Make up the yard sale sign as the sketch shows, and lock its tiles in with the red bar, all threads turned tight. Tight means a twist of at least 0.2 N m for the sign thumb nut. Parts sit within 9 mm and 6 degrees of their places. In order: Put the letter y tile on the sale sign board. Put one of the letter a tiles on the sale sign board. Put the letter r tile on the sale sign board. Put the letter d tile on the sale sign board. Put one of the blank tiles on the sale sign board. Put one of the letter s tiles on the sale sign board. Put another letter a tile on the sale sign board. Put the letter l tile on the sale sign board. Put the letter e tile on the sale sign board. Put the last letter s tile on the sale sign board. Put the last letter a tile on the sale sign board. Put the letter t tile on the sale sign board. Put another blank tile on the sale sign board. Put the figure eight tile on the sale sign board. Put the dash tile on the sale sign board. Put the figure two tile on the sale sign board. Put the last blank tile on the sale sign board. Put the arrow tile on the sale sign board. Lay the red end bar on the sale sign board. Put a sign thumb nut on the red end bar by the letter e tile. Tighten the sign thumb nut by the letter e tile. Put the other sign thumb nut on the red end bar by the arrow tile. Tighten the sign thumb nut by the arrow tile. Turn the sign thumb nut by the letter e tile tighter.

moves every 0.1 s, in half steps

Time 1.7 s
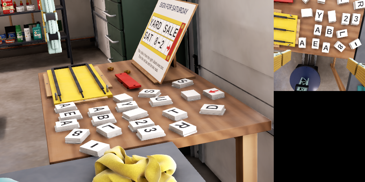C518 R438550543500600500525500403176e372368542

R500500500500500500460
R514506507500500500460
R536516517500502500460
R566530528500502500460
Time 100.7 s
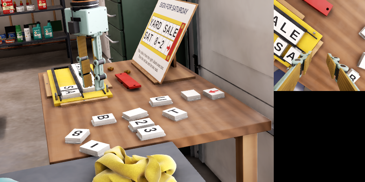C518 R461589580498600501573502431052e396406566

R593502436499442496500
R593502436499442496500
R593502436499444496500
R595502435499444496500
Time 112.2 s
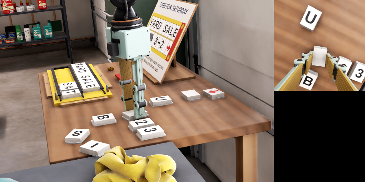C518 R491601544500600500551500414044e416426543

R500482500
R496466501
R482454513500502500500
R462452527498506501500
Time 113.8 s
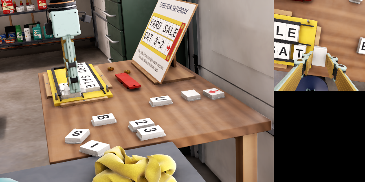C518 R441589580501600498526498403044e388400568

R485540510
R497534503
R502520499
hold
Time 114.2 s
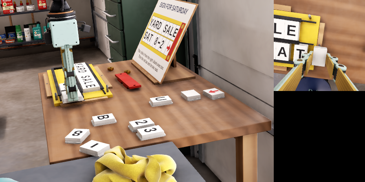C518 R440596582499600500525500403044e393404569

hold
hold
R500506503
R500510506
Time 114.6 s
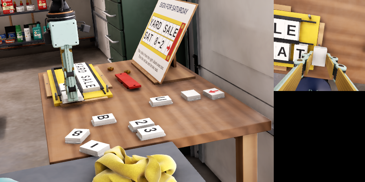C518 R439596582500600500525500403044e393404569

R497510515
R493504529
R489504546
R486504557
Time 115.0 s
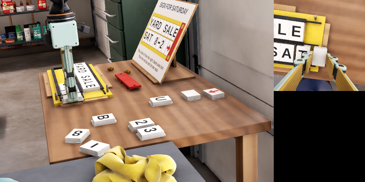C518 R438598588500600499524500403044e393405574

R484504558
R486504549
R491504529
hold
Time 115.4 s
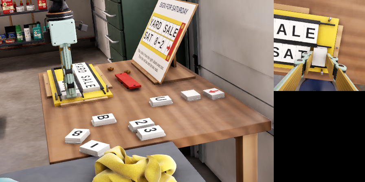C518 R436598598500600499525499403044e391405581

hold
hold
hold
R500504500500500500510
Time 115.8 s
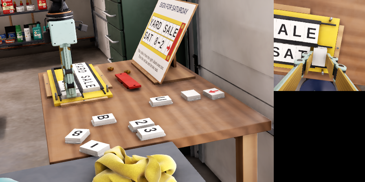C518 R436598598500600500525500403044e391405581

R500504500500500500508
hold
hold
R500492497
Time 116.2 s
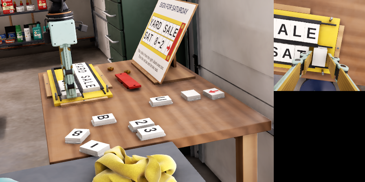C518 R436598598500600500525500403052e391406581

R499474498
R502460487500510500500
R509456464500526500500
R516466429498548501500
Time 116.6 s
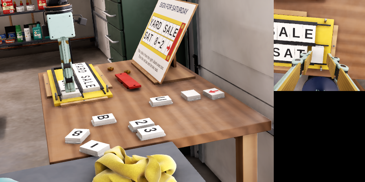C518 R436591594501600500516500401052e387401577

R521484401498568501500
R525498384500580500500
R525502379500584500500
R524500380498584501500
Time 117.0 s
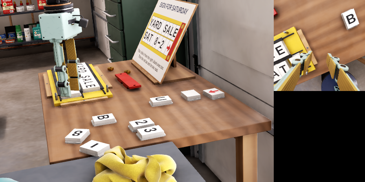C518 R441589571500600501460501408052e389399560

R525500381497584500500
R527500380496584501500
R525500379496584501500
R525502379496584501500
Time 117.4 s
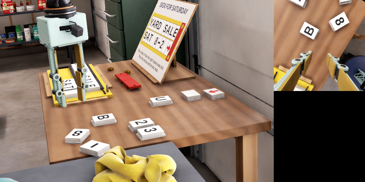C518 R446589545499600502413500450052e392400542

R525500381494584500500
R525500387494580500500
R523500394494572500500
R518510413496558498500
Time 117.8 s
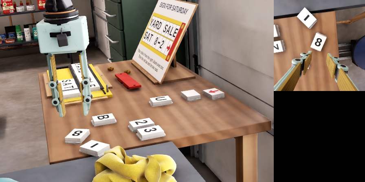C518 R451589521499600502400499508052e393402526

R512528440496540498500
R508536467494522500500
R504530489494508500500
R500518500
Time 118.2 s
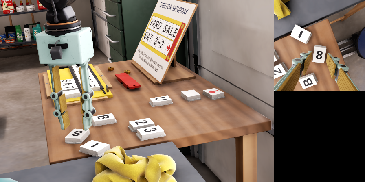C518 R452595512499600501404499529052e398407520

hold
R500502500499500498500
hold
hold
